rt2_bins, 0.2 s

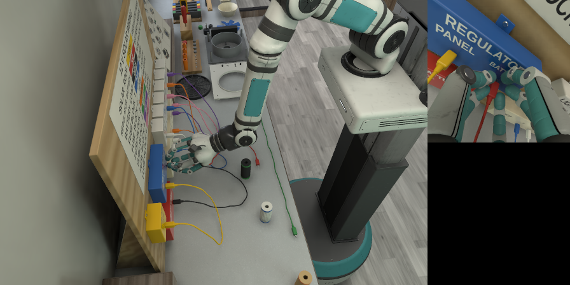R 683 149 262, 91 1 -41, -12 -95 -28, 23, tips 0 -20 146, 18 -6 146, 11 15 146, -11 18 147, -20 -8 147. Base. Camera 561 768 1059, -1 -65 -76, -100 8 -5

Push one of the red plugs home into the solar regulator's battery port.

0 123 128 127 128 126 128 194 128 125 128 131 127 128 130 130 128 126 131 128 125 127 128 128 128 128
